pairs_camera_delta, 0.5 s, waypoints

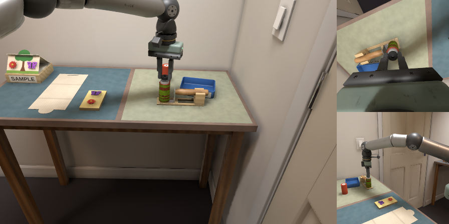R -12 -131 847, -4 84 55, -97 -16 18, 26. Base. Camera 466, 4 -84 -55

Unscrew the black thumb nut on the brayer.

position x=+0 y=+0 z=+0 rotation rx=+1.9 ry=-43.1 rz=-28.3 grip=-26 | base forward=+0 left=+0 turn_left=+0.0
